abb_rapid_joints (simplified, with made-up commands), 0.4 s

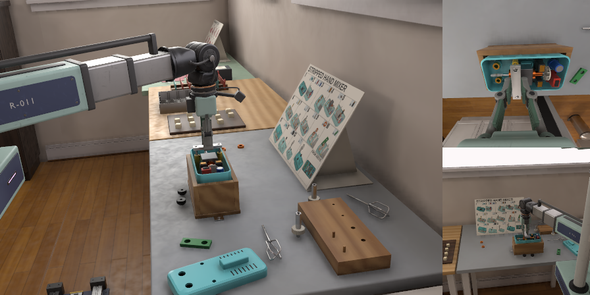R joints -30 92 83 82 0 -92 29, 594 308 151, 0 0 -100, 2 -100 0, 17. Torso joints 686. Base. Camera 493 -791 562, 12 93 -36, 99 -14 -5
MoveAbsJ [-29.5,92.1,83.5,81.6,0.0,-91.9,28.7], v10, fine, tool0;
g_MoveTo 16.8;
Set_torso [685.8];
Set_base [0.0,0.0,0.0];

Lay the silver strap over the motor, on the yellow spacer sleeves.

MoveAbsJ [-29.5,90.9,83.3,81.4,0.0,-90.7,28.7], v30, fine, tool0;
g_MoveTo 9.1;
